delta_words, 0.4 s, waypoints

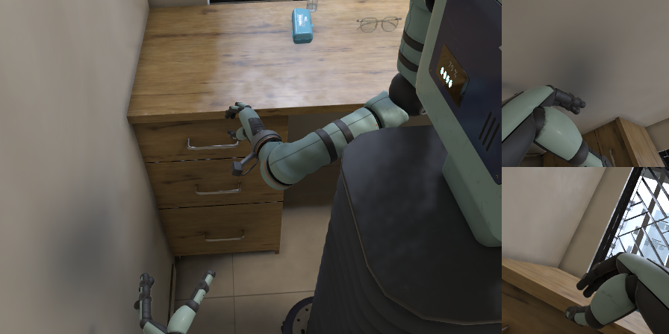R -56 617 689, -54 62 57, -4 -70 72, 24, tips 13 21 105, 18 58 105, 3 57 105. L -112 521 263, 11 -2 99, 94 -33 -11, 81, tips 13 10 103, 18 -89 104, 3 -89 105. Camera 802, -1 74 67, 100 2 0

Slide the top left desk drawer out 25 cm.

R right 1 down 28 tipleft 1 close 1t500500500i500500499m500500500 L down 29 away 1
